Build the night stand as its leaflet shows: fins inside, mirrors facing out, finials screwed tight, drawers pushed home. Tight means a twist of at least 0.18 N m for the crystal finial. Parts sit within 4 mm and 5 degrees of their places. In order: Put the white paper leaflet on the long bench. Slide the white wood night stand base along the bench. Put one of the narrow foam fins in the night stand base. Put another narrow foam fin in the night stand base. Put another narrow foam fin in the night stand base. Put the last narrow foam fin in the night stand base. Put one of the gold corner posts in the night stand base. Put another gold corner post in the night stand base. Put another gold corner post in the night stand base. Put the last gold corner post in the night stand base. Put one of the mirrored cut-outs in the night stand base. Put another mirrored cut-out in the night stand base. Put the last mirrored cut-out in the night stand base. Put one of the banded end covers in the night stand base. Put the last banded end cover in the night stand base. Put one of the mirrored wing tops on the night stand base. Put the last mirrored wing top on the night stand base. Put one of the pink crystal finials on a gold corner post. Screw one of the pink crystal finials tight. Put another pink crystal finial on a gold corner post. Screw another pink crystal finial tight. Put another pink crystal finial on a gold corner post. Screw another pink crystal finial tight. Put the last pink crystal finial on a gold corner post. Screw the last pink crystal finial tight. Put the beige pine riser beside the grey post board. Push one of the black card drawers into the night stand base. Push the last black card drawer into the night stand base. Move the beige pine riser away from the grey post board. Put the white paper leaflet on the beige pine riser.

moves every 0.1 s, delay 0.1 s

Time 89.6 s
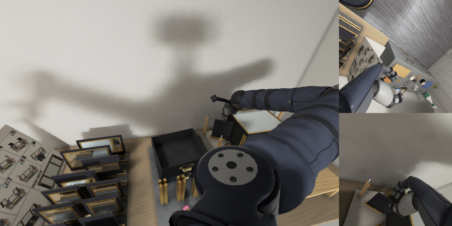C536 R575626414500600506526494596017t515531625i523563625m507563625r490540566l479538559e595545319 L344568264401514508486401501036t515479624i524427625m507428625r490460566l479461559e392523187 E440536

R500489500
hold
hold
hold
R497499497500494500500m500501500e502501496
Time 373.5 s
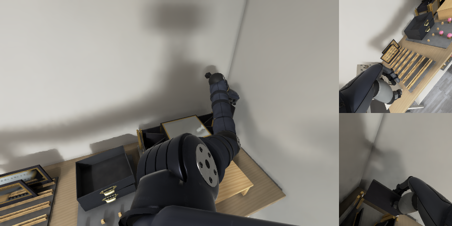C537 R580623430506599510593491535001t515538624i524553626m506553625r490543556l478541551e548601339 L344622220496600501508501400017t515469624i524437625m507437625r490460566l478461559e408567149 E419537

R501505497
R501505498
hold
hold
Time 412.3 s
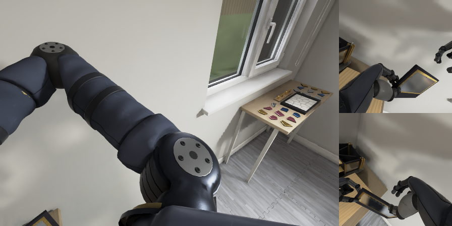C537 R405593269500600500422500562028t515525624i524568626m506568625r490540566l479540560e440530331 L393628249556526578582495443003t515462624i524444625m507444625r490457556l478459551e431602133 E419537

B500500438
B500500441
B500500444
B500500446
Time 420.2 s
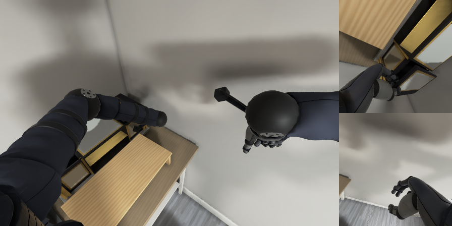C543 R558591315500600500577500564028t515525624i524568626m506568625r490540566l479540560e612528268 L454641405437494577504400496003t515463625i524444625m506444625r490457556l478459551e438571334 E520543

L502505500
L500505499
L500505499
L501504500
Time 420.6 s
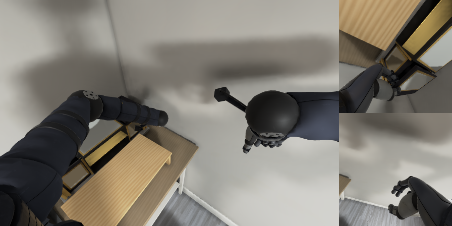C543 R558591315500600500577500564028t515525624i524568626m506568625r490540566l479540560e612528268 L455644405436496577504400498003t515463625i524444625m506444625r490457556l478459551e439572334 E520543

L501502500
hold
hold
Lt500494498i499503499m500502499
L500500500t500501500i500501500m500501500
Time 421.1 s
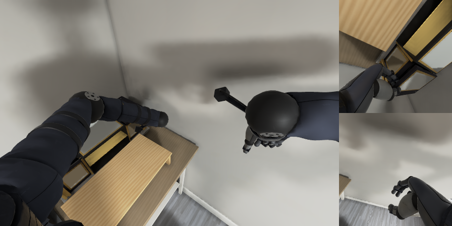C543 R558591315500600500577500564028t515525624i524568626m506568625r490540566l479540560e612528268 L455645405436496577504400498003t515463625i524444625m506444625r490457556l478459551e440573334 E520543

Lt500501500i500498500m500498500
Lt500502500i500497500m500497500
Lt500503500i500496500m500496500
Lt500506500i500494500m500494500r500501502l500500502
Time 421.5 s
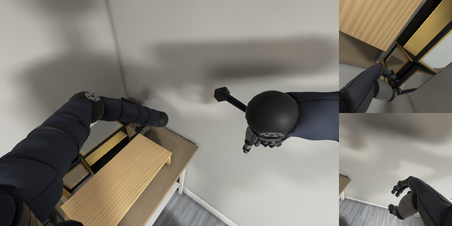C543 R558591315500600500577500564028t515525624i524568626m506568625r490540566l479540560e612528268 L455645405436496577504400498008t515465625i524442626m506442626r490457556l478459551e440573334 E520543

Lt500504500i500494500r501504503l500501504
L499500499i500494500r500501505l500501503
Li501494500r500501503l501502505
Lr500499505l501500503
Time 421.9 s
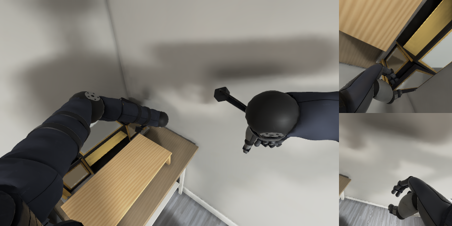C542 R558591315500600500577500564028t515525624i524568626m506568625r490540566l479540560e612528268 L455644405436496577504400498017t515470625i523438625m506437625r490459560l478460555e440573334 E520543

L500501500i501494501l501500502
L501501498i501494502r500499503l500500502
L503503496500500501500r500500502
L503505495
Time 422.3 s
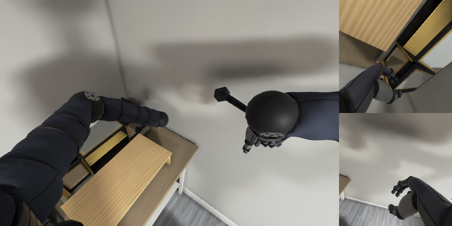C543 R558591315500600500577500564028t515525624i524568626m506568625r490540566l479540560e612528268 L455644404436496577504400498018t515470625i523436625m506436625r490459564l478460558e440573334 E520543

L502507496501500501500r500501501
L501508498501500502500r500501501l501501501
L503508497501500502500
L506505494i500500501
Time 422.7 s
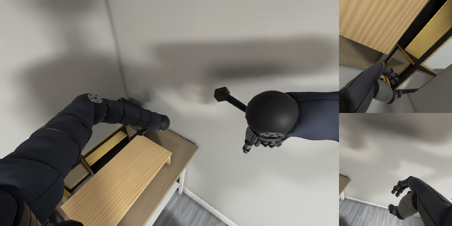C543 R558591315500600500577500564028t515525624i524568626m506568625r490540566l479540560e612528268 L456647403436494577506400497020t515470625i524433626m506436626r490460566l479461560e442576333 E520543

L510502488i500503500
L514498483500501500500i500504500
L516489482i500503499
L514478483
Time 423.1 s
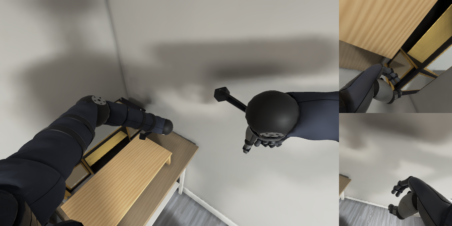C543 R558591315500600500577500564028t515525624i524568626m506568625r490540566l479540560e612528268 L461648397437493577507400496019t515470625i524436626m506436626r490460566l479461560e443575333 E520543

L511474486
L508478490e499485503
L505485493
hold
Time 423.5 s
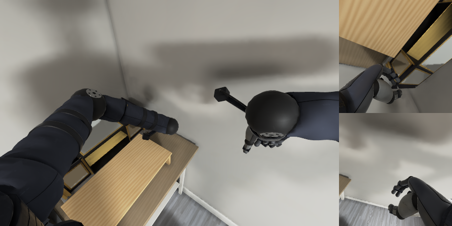C543 R558591315500600500577500564028t515525624i524568626m506568625r490540566l479540560e612528268 L465639392437493577506400496018t515470625i524437625m506436626r490460566l479461560e442570335 E520543

hold
hold
hold
L500491500
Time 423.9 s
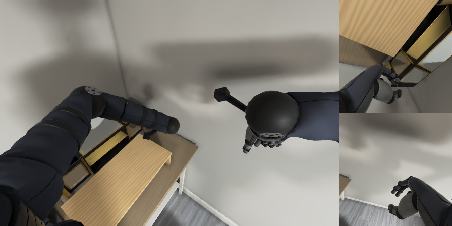C543 R558591315500600500577500564028t515525624i524568626m506568625r490540566l479540560e612528268 L466637391437493577507400496018t515470625i524437625m506436626r490460566l479461560e442569335 E520543

L500481500
L500470500
L500465499
L500468499
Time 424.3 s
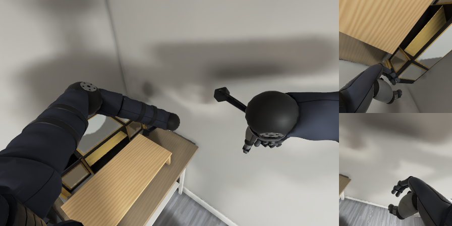C543 R558591315500600500577500564028t515525624i524568626m506568625r490540566l479540560e612528268 L466628391437493577507400496018t515470625i524437625m506436626r490460566l479461560e438562335 E520543

L499477500
L499488500
L500496500
L500500500
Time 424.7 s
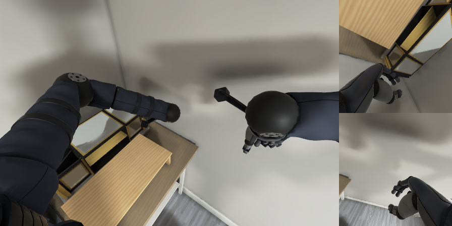C543 R558591315500600500577500564028t515525624i524568626m506568625r490540566l479540560e612528268 L466620391437493577507400496018t515470625i524437625m506436626r490460566l479461560e436559335 E520543

hold
hold
B500500504
B500500513
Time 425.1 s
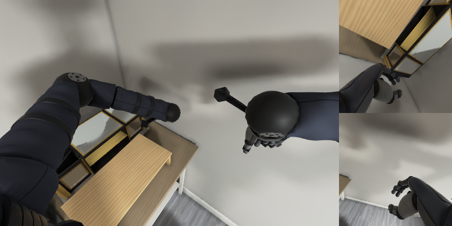C543 R558591315500600500577500564028t515525624i524568626m506568625r490540566l479540560e612528268 L466620391437493577507400496018t515470625i524437625m506436626r490460566l479461560e436559335 E520543

B500500524
B500500534
L497500500 B500500542
R498500501 B500500551
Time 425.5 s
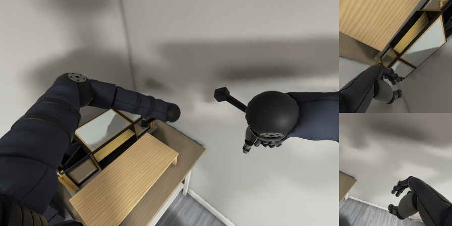C543 R558591315500600500577500564028t515525624i524568626m506568625r490540566l479540560e612528266 L466620391437493577507400496018t515470625i524437625m506436626r490460566l479461560e438559336 E520543

B500500558
L499500500 B500500565
B500500570
B500500575
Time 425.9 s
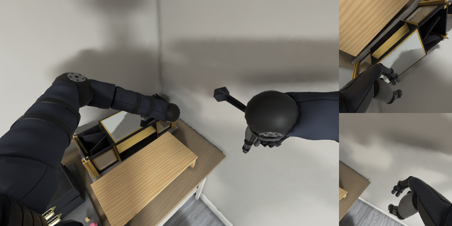C543 R557591315500600500577500564028t515525624i524568626m506568625r490540566l479540560e611528268 L465620391437493577507400496018t515470625i524437625m506436626r490460566l479461560e436559335 E520543

R498499500 L499500499 B500500578
L499500499 B500500581
B500500582
B500500582
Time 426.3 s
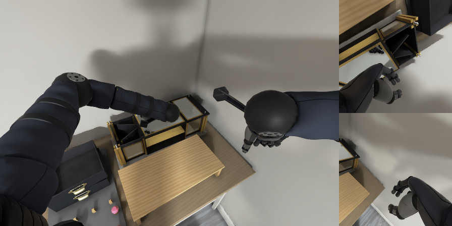C543 R557591315500600500577500564028t515525624i524568626m506568625r490540566l479540560e611528268 L465620391437493577507400496018t515470625i524437625m506436626r490460566l479461560e436559335 E520543

R500500499 B500500581
B500500578
B500500575
B500500570
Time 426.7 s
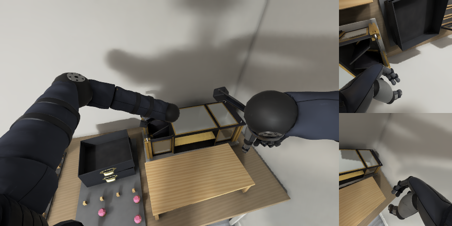C543 R557591315500600500577500564028t515525624i524568626m506568625r490540566l479540560e611528268 L465620391437493577507400496018t515470625i524437625m506436626r490460566l479461560e436559335 E520543

B500500564
B500500557
R501500499 B500500550
L502499500 B500500541
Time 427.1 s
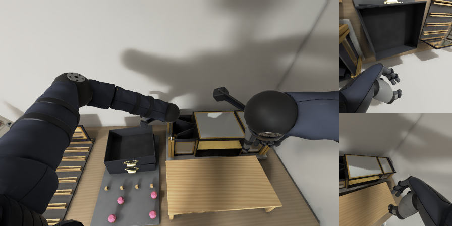C543 R557591315500600500577500564028t515525624i524568626m506568625r490540566l479540560e612528266 L465620391437493577507400496018t515470625i524437625m506436626r490460566l479461560e438559336 E520543

B500500532
R502500499 B500500523
L501500499 B500500513
L502500499
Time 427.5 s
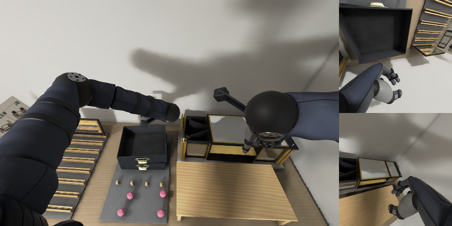C543 R558591315500600500577500564028t515525624i524568626m506568625r490540566l479540560e612528268 L466620391437493577507400496018t515470625i524437625m506436626r490460566l479461560e436559335 E520543

hold
hold
hold
hold
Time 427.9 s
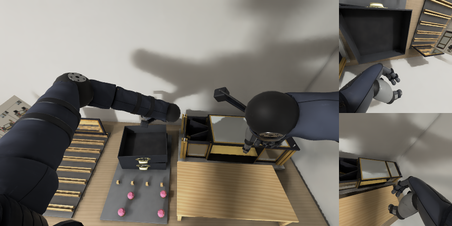C543 R558591315500600500577500564028t515525624i524568626m506568625r490540566l479540560e611528268 L466620391437493577507400496018t515470625i524437625m506436626r490460566l479461560e436559335 E520543

L497500501498496498500t500502500i500498500m500499500
L494499501495490495500m500498500
L488498503493484492500
L480497505491479489500
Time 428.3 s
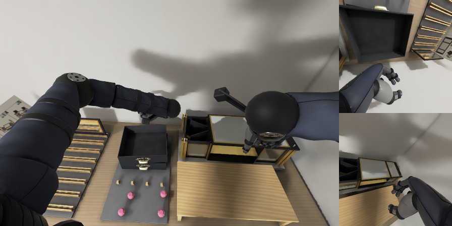C543 R558591315500600500577500564028t515525624i524568626m506568625r490540566l479540560e612528268 L463620391427502568500400503022t515472625i524435625m506435626r490460566l479461560e436559335 E520543

L472497508490474486500
L465497509490471483500
L461498509491470481500
L459499509493470480500
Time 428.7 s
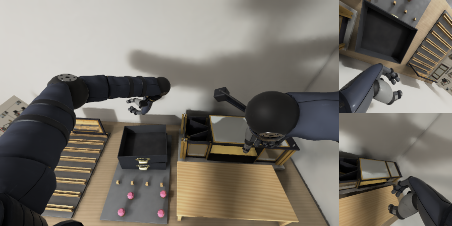C543 R558591315500600500577500564028t515525624i524568626m506568625r490540566l479540560e612528268 L448620393410530531473405512022t515472625i524435625m506434626r490460566l479461560e431560334 E520543

L458499509496470480500
L457499509499470480500
L455499509501470479500e483498496
L454500509503470479500
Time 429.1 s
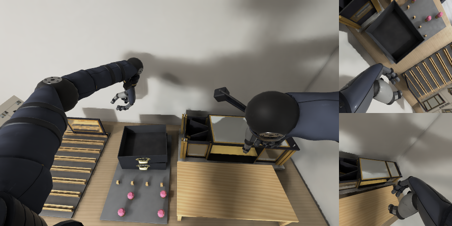C543 R558591315500600500577500564028t515525624i524568626m506568625r490540566l479540560e612528268 L430621396419558490442418496022t515472625i524435625m506434626r490460566l479461560e424560332 E520543

L454500508506470480500
L454502507508470481500
L453503506510470482500
L453503506512471483500
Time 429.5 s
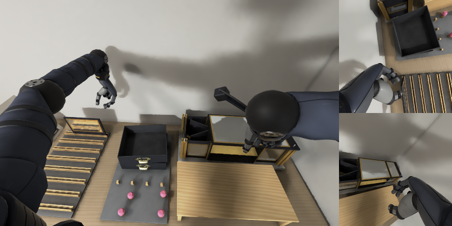C543 R558591315500600500577500564028t515525624i524568626m506568625r490540566l479540560e612528268 L411622398450580467432440459022t515472625i524435625m506434626r490460566l479461560e415561329 E520543

L453504505514470485500
L454506504515470487500
L456508503517470488500
L457510503519470490500
